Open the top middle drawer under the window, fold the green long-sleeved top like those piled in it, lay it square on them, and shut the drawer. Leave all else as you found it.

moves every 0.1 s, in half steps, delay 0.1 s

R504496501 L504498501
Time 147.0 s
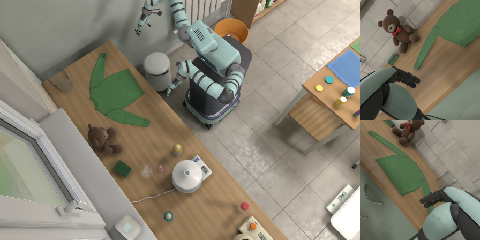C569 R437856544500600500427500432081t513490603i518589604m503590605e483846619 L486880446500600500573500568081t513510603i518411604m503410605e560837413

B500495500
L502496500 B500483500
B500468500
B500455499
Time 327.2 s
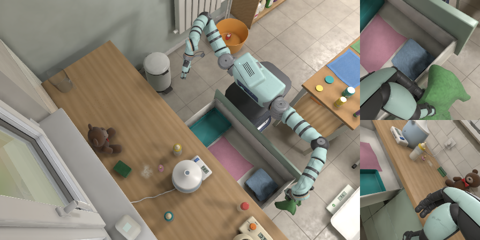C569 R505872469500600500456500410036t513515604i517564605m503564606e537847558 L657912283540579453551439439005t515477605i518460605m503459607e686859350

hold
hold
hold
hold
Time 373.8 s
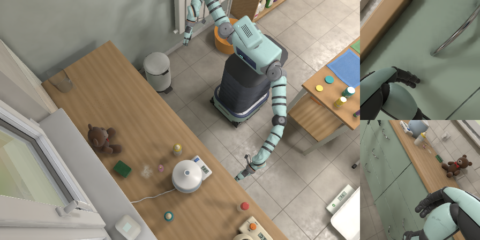C569 R509872532500600500456500410036t513515604i517564605m503564606e541847622 L585950317472593476571537559081t513510603i518411604m503410605e652901401

hold
L501494504
hold
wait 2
L500496500
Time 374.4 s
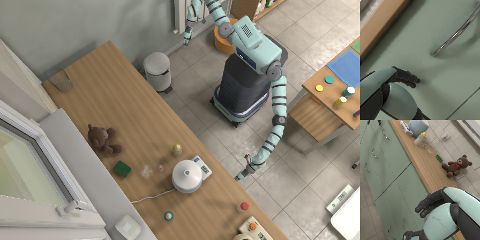C569 R509872532500600500456500410036t513515604i517564605m503564606e541847622 L585950317472593476571537559081t513510603i518411604m503410605e653901401

L498496500
hold
hold
hold
L498494501
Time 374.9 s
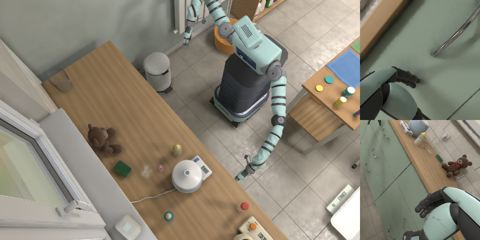C569 R509872532500600500456500410036t513515604i517564605m503564606e541847622 L585950317472593476571537559081t513510603i518411604m503410605e651901401

L496494499
hold
hold
hold
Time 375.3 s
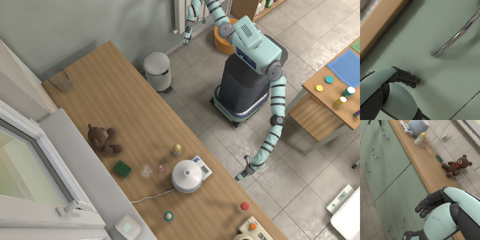C569 R509872532500600500456500410036t513515604i517564605m503564606e541847622 L584950316472593476571537559081t513510603i518411604m503410605e650902402

L500496502
L498496501
L498496501
hold
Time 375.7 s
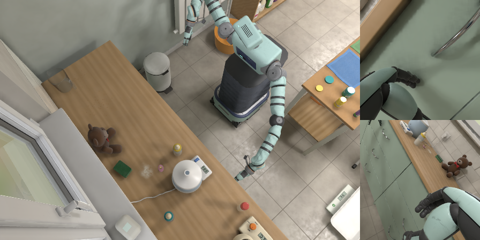C569 R509872532500600500456500410036t513515604i517564605m503564606e541847622 L584950316472593476571537559081t513510603i518411604m503410606e648902402

hold
hold
L500496502
L498496500
Lm501499499
